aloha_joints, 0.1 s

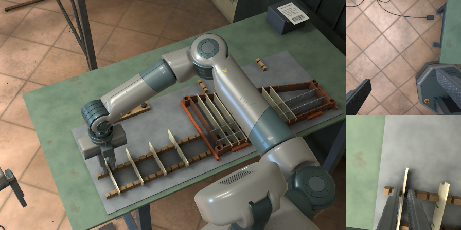R joints 103 11 -108 97 -79 73 94, 572 25 40, 0 0 -100, -21 -98 0, 16. L joints 129 61 -109 112 -68 97 -130, 505 365 238, 0 0 -100, 0 -100 0, 128. Torso joints 631. Base. Camera -139 324 1257, 49 -38 -79, -61 -79 0
[2.246, 1.057, -1.909, 1.956, -1.179, 1.691, -2.274, 1.00, 1.792, 0.199, -1.885, 1.685, -1.382, 1.279, 1.633, 0.12, 0.631, 0.000, 0.000, 0.000]

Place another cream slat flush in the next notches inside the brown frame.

[2.246, 1.057, -1.909, 1.956, -1.179, 1.691, -2.274, 1.00, 1.793, 0.198, -1.884, 1.682, -1.380, 1.281, 1.631, 0.00, 0.631, 0.000, 0.000, 0.000]
